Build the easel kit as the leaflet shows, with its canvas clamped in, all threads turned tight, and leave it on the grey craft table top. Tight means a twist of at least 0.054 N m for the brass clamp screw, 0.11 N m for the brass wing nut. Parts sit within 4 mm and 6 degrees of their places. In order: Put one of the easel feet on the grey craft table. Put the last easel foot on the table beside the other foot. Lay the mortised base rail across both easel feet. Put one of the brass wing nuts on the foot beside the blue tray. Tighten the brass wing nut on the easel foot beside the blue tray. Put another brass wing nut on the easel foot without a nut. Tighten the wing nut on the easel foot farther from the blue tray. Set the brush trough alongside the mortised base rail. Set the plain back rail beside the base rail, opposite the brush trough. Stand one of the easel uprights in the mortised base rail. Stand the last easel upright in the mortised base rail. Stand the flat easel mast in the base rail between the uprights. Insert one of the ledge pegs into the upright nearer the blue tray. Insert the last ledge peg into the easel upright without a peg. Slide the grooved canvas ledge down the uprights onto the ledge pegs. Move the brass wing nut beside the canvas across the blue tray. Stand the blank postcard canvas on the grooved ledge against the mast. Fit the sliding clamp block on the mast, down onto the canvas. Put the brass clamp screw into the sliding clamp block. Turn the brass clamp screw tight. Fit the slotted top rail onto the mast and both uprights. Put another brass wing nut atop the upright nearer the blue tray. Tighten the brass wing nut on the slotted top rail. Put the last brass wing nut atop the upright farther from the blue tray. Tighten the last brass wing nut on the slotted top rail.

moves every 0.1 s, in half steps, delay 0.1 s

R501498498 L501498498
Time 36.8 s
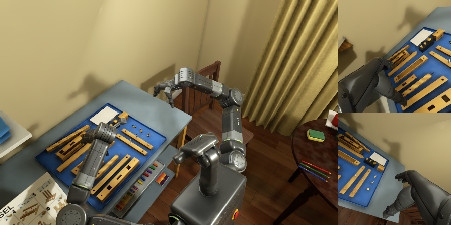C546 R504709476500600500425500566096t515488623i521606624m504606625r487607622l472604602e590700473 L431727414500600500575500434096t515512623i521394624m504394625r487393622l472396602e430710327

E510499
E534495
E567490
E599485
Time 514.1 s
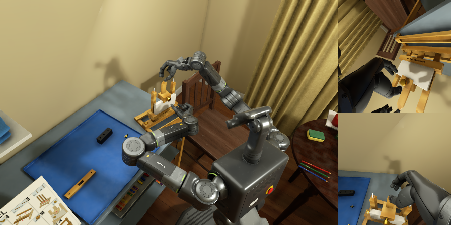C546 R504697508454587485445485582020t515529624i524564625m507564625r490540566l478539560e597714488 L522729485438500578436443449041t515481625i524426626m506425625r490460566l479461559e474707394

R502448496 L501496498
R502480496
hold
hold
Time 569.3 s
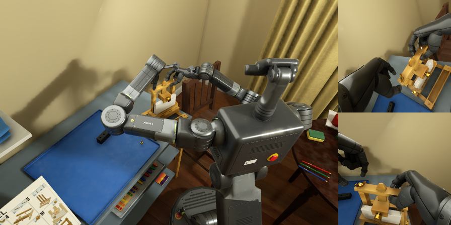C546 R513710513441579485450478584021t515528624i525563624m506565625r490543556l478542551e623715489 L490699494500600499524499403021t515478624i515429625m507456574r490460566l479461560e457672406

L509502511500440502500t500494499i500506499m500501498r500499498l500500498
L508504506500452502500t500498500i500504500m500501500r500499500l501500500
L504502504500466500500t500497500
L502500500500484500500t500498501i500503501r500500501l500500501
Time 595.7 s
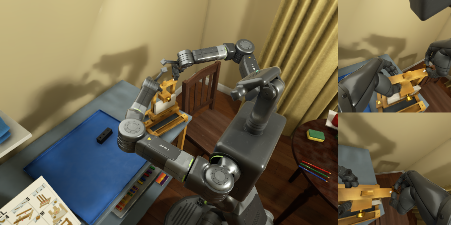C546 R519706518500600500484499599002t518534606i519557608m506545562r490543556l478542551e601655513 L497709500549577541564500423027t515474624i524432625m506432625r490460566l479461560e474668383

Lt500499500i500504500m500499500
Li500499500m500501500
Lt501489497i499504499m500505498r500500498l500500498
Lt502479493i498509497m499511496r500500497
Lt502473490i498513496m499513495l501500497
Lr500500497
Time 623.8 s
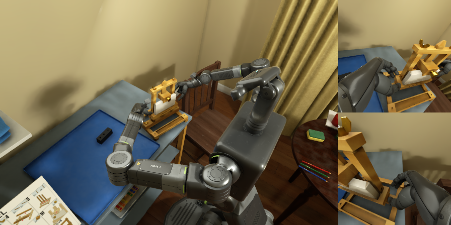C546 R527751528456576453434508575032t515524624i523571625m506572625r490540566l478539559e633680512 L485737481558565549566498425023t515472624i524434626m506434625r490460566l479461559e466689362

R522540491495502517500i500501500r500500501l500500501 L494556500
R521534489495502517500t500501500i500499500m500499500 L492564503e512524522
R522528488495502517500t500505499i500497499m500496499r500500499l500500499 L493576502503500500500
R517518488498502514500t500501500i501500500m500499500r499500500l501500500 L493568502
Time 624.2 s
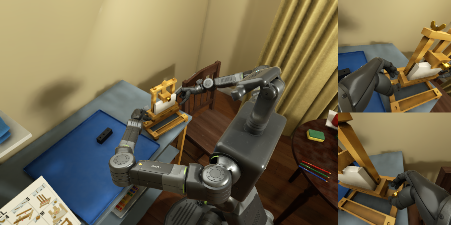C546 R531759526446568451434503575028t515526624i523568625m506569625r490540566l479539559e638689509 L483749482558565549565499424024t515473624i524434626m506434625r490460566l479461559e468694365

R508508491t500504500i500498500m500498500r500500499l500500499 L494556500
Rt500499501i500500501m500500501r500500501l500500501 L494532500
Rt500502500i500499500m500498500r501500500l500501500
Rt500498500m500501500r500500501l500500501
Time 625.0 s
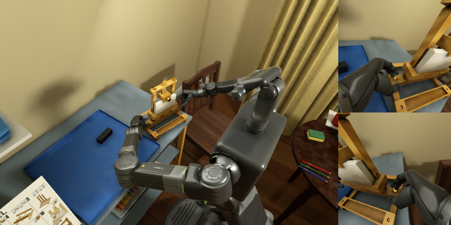C546 R533762525442564450435500576024t515528624i524566625m506567625r490540566l478539560e641694506 L482761482558564550565500424024t515473624i524434626m506434625r490460566l479461559e472702367

R490496493500500497500 L519498509e506506511
R487496491 L519498512e508508512
R488496489 L513498509e506508508
R492498488 L507496504
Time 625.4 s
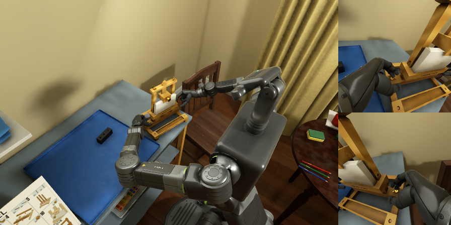C546 R531761524442565450435500576024t515527624i524566625m506567625r490540566l478539560e639694507 L485761484558564550564500424024t515473624i524434626m506434625r490460566l479461559e473703369

L506496500
R497496494 L504496501
R495496493e500510497 L504498501i500499500
R494498492 L506498503
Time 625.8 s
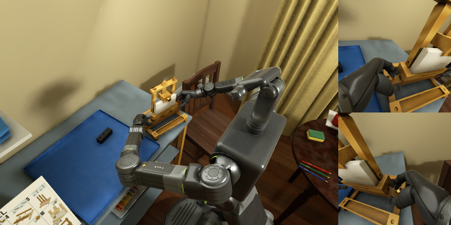C546 R530761523442565450435501576024t515527624i524566625m506567625r490540566l478539560e639694507 L486761485558565550565501424024t515473624i524435625m506434625r490460566l479461559e473703369

R495500493i500501501 L507498501
L507498501
Ri500502501 Li501497501
hold
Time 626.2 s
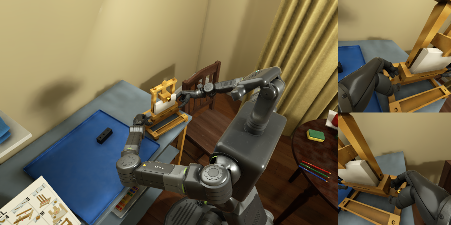C546 R529761523442565451435500576024t515527624i523565625m506567625r490540566l478539560e639695507 L486761486558565550565501424023t515473624i523435625m506434625r490460566l479461559e473704369

Ri501503500
R501496496 L504498498
R506496500i501503501 L500498494i501496501e503508494
R512496508 L492498488e501512484
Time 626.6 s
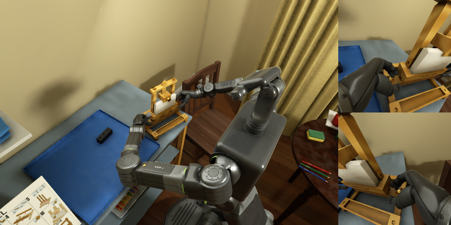C546 R530761523442565450435501576024t515527624i523566625m506567625r490540566l478539560e639695507 L486761485558565550565501424024t515473624i523435625m506434625r490460566l479461559e473704369

R516498512 L487498482
R513498507i500498499 L488498486i500501500
hold
Li500502499
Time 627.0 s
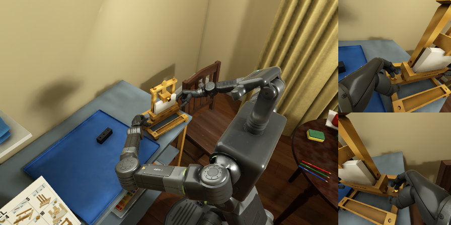C546 R532762525442565450435501576025t515527624i524568626m506567625r490540566l478539560e640695506 L484761483558565550565501424025t515473624i524432626m506434625r490460566l479461559e473705367

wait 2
Rt500498501i500503501m500499500
Rt499489502i498511502m499490494
Rt500476502i498527502m499479475
Rt501471500i495529500m500479460
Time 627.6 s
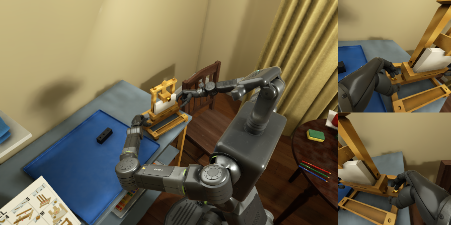C546 R532761525442565450435501576028t515524625i524570626m506564624r490540566l478539560e640695506 L484761483558564550565501424024t515473624i524434625m506434625r490460566l479461559e473705367

Rt501472497i495523497m501489461
Ri494514496m501499477
Rm500500490
Rm500500496
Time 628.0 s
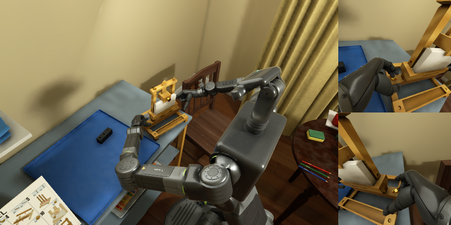C546 R532761525442565450435501576066t515491624i517600626m506544578r490540566l478539560e640695506 L484761483558564550565501424024t515473624i524434625m506434625r490460566l479461559e473705367

hold
Lt500501500i500497501m500501499
Lt499510502i498487503m499510492
Lt500524502i496477502m499519476
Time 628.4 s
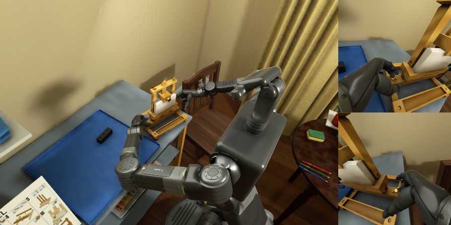C546 R532761525442565450435501576072t515488623i515606624m506544574r490540566l478539560e640695506 L484761483558565550565501424025t515474624i524432626m506435624r490460566l479461559e473705367

Lt501530500i496469499m500518462
Lt501529497i494476497m501510463
Li494485496m501504478
Li496494498
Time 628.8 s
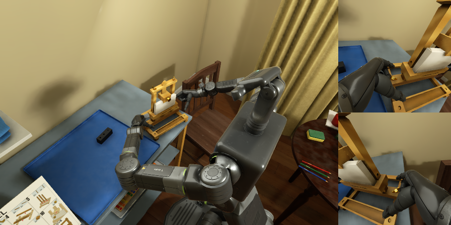C546 R532761525442565450435501576072t515488623i515606624m506544574r490540566l478539560e640695506 L484761483558565550565501424065t515507625i518398625m506456582r490460566l479461559e473705367

Lm500501495
Ri500499500 Lt500498501i500501500
R490502507506486497500t500505501i500494502e482520502 L500498497503500506500t500490501i500505501
R473508521511464491500t500511501i500489501 L503500500506502514500t500484501i500510501
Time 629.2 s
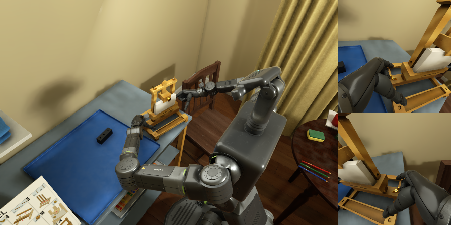C546 R532761525443565450434500575071t515488623i515605624m506544574r490540566l478539560e640695506 L484761483558565550565501424069t515511623i515398625m506457575r490460566l479461559e473705367

R470508521511462491500t500513501i500485501 L506502503511504526500t500487501i500510500
R482502511507478493500t500512500i500488500 L507506504516506539500e533578476
R497498500503494497500t499512500i499489500 L506508503520508549500i500508499e544594473
Rt499512500i499488500 L507508504523508557500t500499498i500511500e554594477
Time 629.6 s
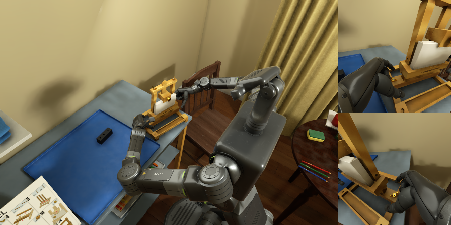C546 R528764528457571444421501561047t516504624i515588625m506544574r490540566l478539560e632700508 L484763485546571554560520422047t515495626i515410626m506457575r490460566l479461559e475712364

Rt500513500i500488500 L509508505525508558500t500494499i500512500e557582485
Rt500511500i500488500 L509508505520506549500t500491499i500512500e552564491
Rt500509500i500488500 L503506503514504535500t500490500i500512500
Rt500509500i500487500 L501502501508502518500t500489500i500510500
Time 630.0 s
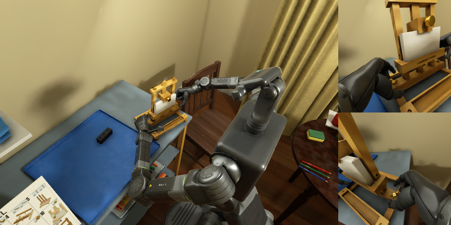C546 R528763528457571444421500561025t515518625i515573626m506544574r490540566l478539560e632700508 L485765486522575562543550425033t515489624i515425626m506457575r490460566l479461559e486728361

Rt500509500i500494500 Lt500490500i500505500
Rt500504500 Lt500490500i500503500
Rt501504499i501493499m500500499r500500499l501500499 Lt500499500i500505499
Rt500502500i500497500m501500500l501500500 Lt500491498i501514497m500500498r500500498l500500498
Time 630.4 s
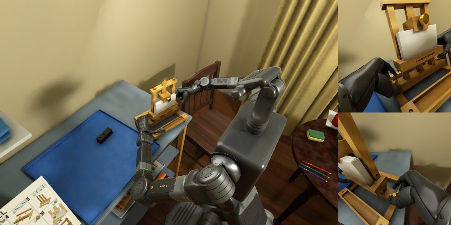C546 R528763528457571444421500561013t515527625i515565626m506544574r490540566l478539560e632700508 L485765486519575564540554426017t515477624i516432626m506457575r490460566l479461559e488731360

Rm500500501 Lt499497500i499500500m500499500r500500501l501500500
Rt500506499i500496499m500500499r500500499l500500499 L500498497t500492499i500504499m500500499r500499500
R500498500t500501500i500501500m499500500r500500501l499500500 Lt500500501i499493501m500500501r500500501l500500501
Rt500502500r500500501l500500501
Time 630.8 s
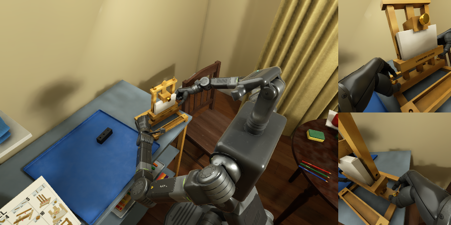C546 R528763528457571444421500561008t515530624i515561625m506544574r490540566l479539559e632700508 L485765487519575564540553426010t515472624i516438625m506456574r490460566l479461559e488731360

Rm500500501l500500501
Lt500501500
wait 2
R500504497 L506504500
R501512499 L507512501
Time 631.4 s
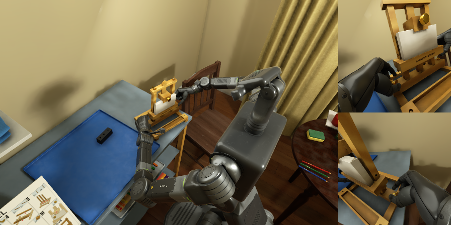C546 R528763528457571444421500561007t515531624i516562625m506544575r490540566l478539560e632700508 L485765486519575564540553426013t515473624i515434625m506457574r490460566l479461560e488731360

R503516497 L507516501
R503514497 L503512500
R500510497503500500500 L501510499
R499506499 L500506497
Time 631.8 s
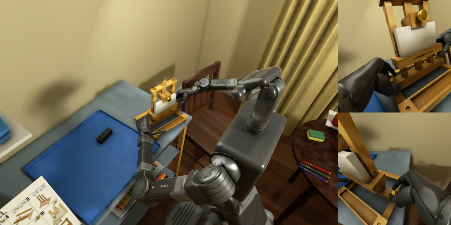C546 R528766528457571444421500561007t515531624i516562625m506544575r490540566l478539560e631702507 L486768487519575564540553426013t515473624i515434625m506457574r490460566l479461560e490732361

hold
hold
hold
Lt500495500i500504500
hold
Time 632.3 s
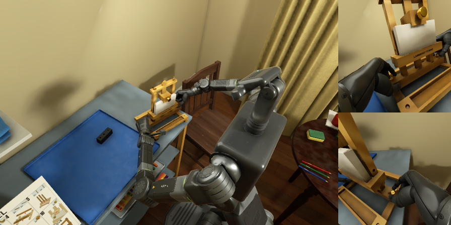C546 R528768528457571445421500561007t515531624i516562625m506544575r490540566l478539560e631703507 L486769487519575564540553426013t515473624i515434625m506457574r490460566l479461560e490732361

Lt500495500i500504500
Lt500496500i500504500
Lt500496500i500504500
Lt500500499i500501500
Lt500494498i501506498m500500499r500500499
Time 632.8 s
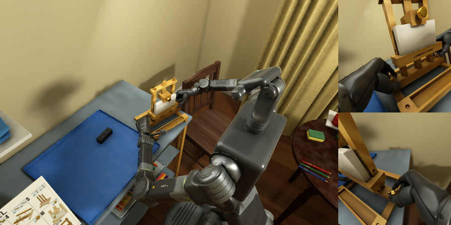C546 R528768528457571445421500561007t515531624i516562625m506544575r490540566l478539560e631703507 L486769487519575564540553426005t515467624i515439626m506457574r490460566l479461560e490732361

Lt501485495i502514495m500500497r500500497l500500497
Lt502477492i504522491l501500497
Lt502477491i504522491m500500497r500500497
Lt502477491i504521491m500500497r500500497l501499498
Lm500500497r500500497l501499498
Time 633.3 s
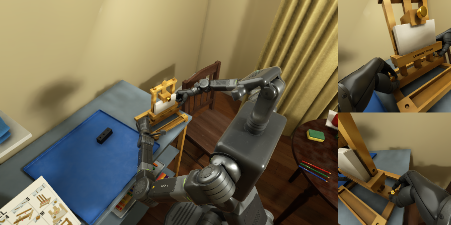C546 R528768528457571445421500561007t515531624i516562625m506544575r490540566l478539560e631703507 L486769487519575564540553425000t516464623i516443624m506457571r490460562l479461557e490732362

Lm500500497r500500497l500500498
Lm500500497r500500497l500500498
Lm500500497l500500498
Lm500500497r500499498l500499498
Lm500500497r500499498l500499498
hold
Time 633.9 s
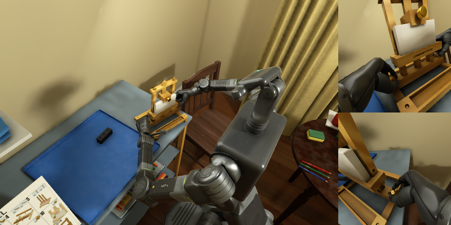C546 R528768528457571445421500561007t515531624i516562625m506544575r490540566l478539560e631703507 L486769487519575563540553425000t516463624i516443624m506456565r490460558l479460552e490732362

Lm500499498r500499499l500499499
Ll500499499
Lm500499499r499498499
hold
hold
hold
hold
hold
hold
hold
hold
hold
hold
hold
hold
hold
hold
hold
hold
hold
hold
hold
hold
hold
Lt502478491
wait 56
Lt502478490
hold
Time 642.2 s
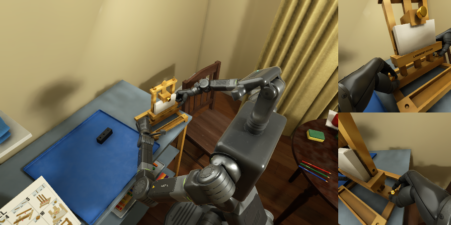C546 R528768528457571445421500561007t515531624i516562625m506544575r490540566l478539560e631703507 L486769487519575563540553425000t516463623i516443624m506455563r490457556l478458551e490732362

hold
Lt501484493i503516492
Lt500491496i502509496m500499498r500499498l500499499
Lt498510503i499492503m500501505r500502504l501502504
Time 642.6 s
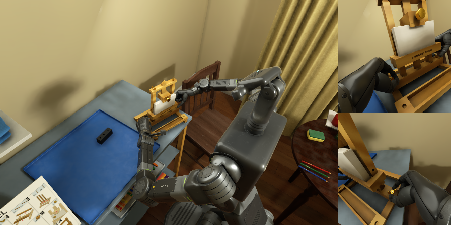C546 R528768528457571445421500561007t515531624i516562625m506544575r490540566l478539560e631703507 L486769487519575564540554426000t517457621i517448623m506455562r490457556l478458551e490732361

Li499495503m500502512r500503511l501503509
hold
R500498497 Li499499502r500500506
R500498497 Li500501501
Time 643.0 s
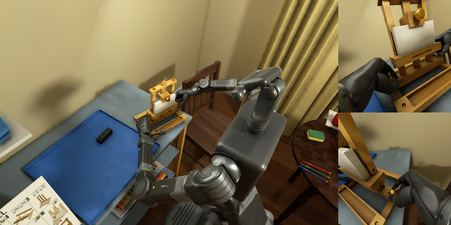C546 R528767528457571445421499561007t515531624i516562625m506544575r490540566l478539560e631703507 L486769487519575564540554426000t515466624i517445625m506457573r490460566l479461559e490732361

Li500503500
Lt500491498i501507497r500500499
Re501508496 Lt502482494i503516493m500500497r500500497l500500497
Re504520490 Lt502475490i504521489l501500497
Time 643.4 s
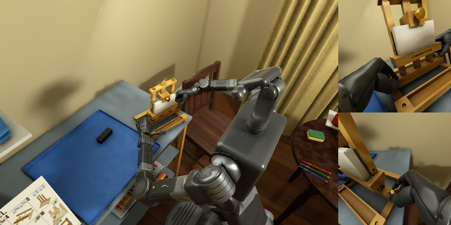C546 R528768528457571445421500561007t515531624i516562625m506544575r490540566l478539560e631703507 L486769487519575564540553426000t515463623i517451624m506457574r490460566l479461559e490732361

Re505530486 Lt502482493i502516492m500500497r500500497
Re504536484 Lt499505502i497495502m500500503r500500502l500500502
Re505534483 Lt501501501i499498501m500500503
Re502536480 Lt501496499i500504499m500500501r500500501l500500501
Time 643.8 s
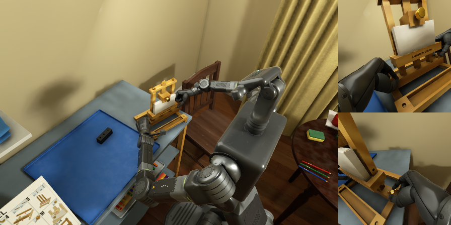C546 R528768528457571445421500561007t515531624i516562625m506544575r490540566l478539560e632708504 L486769487519575564540553426000t514462624i517449625m506457573r490460564l479461558e490732361

Re501538479 Lt501492498i501507498m500500498r500499498l500500499
Re500540476 Lt501492497i501508497m500500497r500500497l501500498
Re495542476 Lt501491497i501509496m500500497r500500497l501499498
Rt500501500i500499500e495542473 Lt501496499i501504499r500500498l500499498
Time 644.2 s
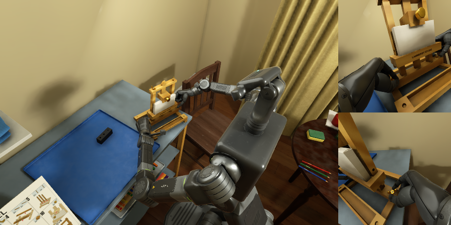C546 R528768528457571445421500561007t515531624i516562625m506544575r490540566l478539560e632715500 L486769487519575564540553426000t515460623i517452624m506457571r490460563l479461557e490732361

R498498496500510500500t500505499i500496499m500500499r500500499l501500499e503534476
R497498494499524499500t500501500i500499500e519514482
R498498493499536499500 Lt501494499i501506498
R502498491500544500500e541484494 Lt501493499
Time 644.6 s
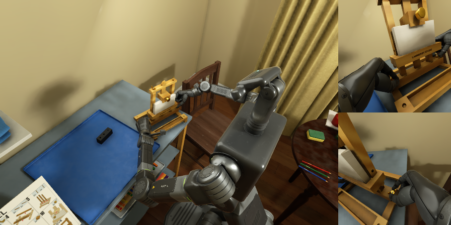C546 R528768528452571449428501569003t515534624i516560625m506544574r490540566l479539559e633722496 L486769487519575564540553426000t515460624i518452625m506457570r490459561l478460556e490732361

R502498489500546500500m500500501e536502482 Li501506498
R500496489500544503500r500500501e523534461 Lt501492498i501506498r500500501
R500496492500546503500l500500501e507568436 Lt501491497i501507497
R501498493500548500500 Ll501500501
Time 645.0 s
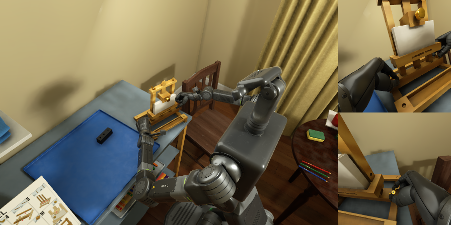C546 R528768527440571464449500586005t515533624i516561626m506544574r490540566l479539559e640722492 L486769487519575564540553426000t514461625i518452625m506457570r490459562l478460556e490732361

R501498493500550500500
R503498494500552500500
R501500496500552500500t504501500i500497499
R500502494501552499500 Lt502491498
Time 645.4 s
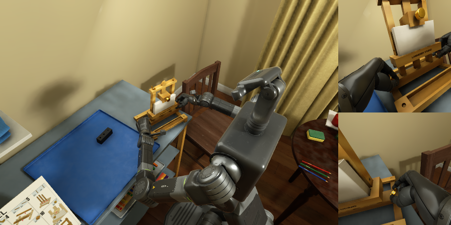C546 R528767527430570489484500599008t511532624i516564626m506544575r490540567l479539560e637740474 L486769487519575564540553426000t513460624i518452625m506457570r490459563l479460556e490732361

R501502493500552497500t507502500i500495498
R500502492499554499500i499494498
R498500493500542500500t508503500
R498500496500524500500t506504499i500493498m500500499r500500499l500500499
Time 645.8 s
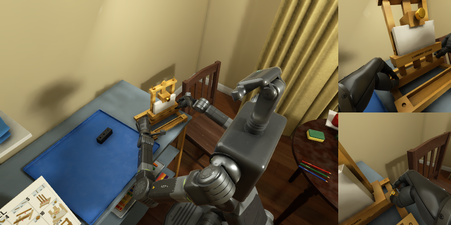C546 R528767527430570513519500598008t511531624i516564626m506544575r490540567l479539560e623752456 L486769487519575564540554426000t513460625i518451625m506457570r490459563l479460556e490732362

Rt505508498i501490497m500500497r500500497l500500498 Lt502494498i500505498r500500499l500500499
Rt505510498i501489497l501500497 Lm500499499
Ri501489497m500500497r500500497 Li500505498r500499498l500500499
Rm500500497r500500497l501501497 Lt502495498i501505498
Rm500500497r500500497 Li501504498m500500499
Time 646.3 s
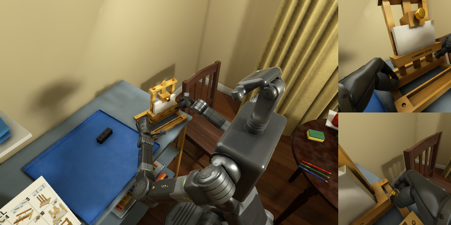C546 R528767527431570517524500597007t510532624i516563626m506544572r490540563l479539557e618754451 L486769487519575564540554426000t513461625i517451625m506456569r490459561l479460556e490732362

hold
Rm500500497r500500497l500500498 L500490500
L501482499i501504499
L501476499i501501500
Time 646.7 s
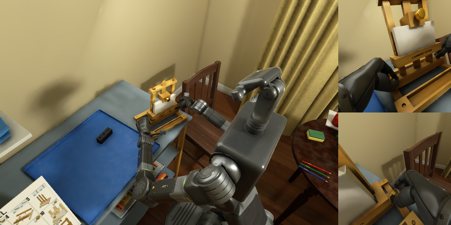C546 R528767527431571517524500597007t510532624i516563626m507544568r490540560l479540554e618754451 L486768487519575564540554426000t513461624i517450625m506456568r490459561l479460555e490732362

Rm500500497r500501498l500501498 L501476499t502496498
L500480500
L500486500
Rm500501498r499501499l500501499
